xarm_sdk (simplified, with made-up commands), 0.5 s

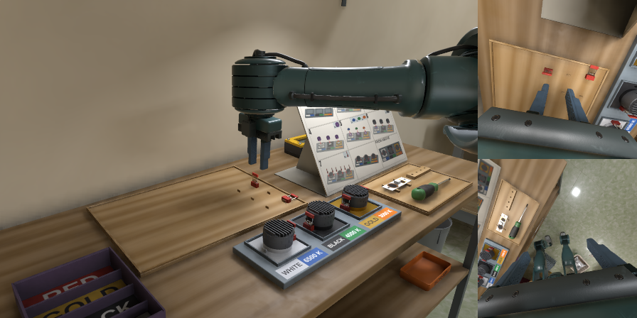R 399 -119 312, 0 0 -100, 0 -100 0, 110. L 389 542 92, 0 0 -100, -72 -69 0, 34. Base. Camera -494 521 447, 93 7 -37, 8 -100 1
right.set_servo_cartesian([399.1, -119.3, 311.8, -180.0, 0.0, 0.0])
right.set_gripper_position(850)
left.set_servo_cartesian([389.1, 541.7, 92.0, 179.8, 0.0, -46.4])
left.set_gripper_position(259)
base.move(0.0, 0.0, 0.0)

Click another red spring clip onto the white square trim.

right.set_servo_cartesian([399.0, -119.3, 311.7, -180.0, 0.0, 0.0])
left.set_servo_cartesian([417.1, 551.7, 69.2, 180.3, 0.1, -46.6])
base.move(-0.1, 0.1, 0.0)
